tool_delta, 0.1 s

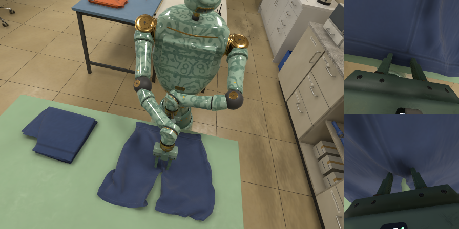R 83 936 502, -6 95 -29, 99 2 -14, 48. L 108 937 730, -1 98 -18, -99 1 14, 48. Base. Camera 1756, 10 74 67, 99 -14 0

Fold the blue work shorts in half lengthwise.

R500500503 L500500502 B500500500
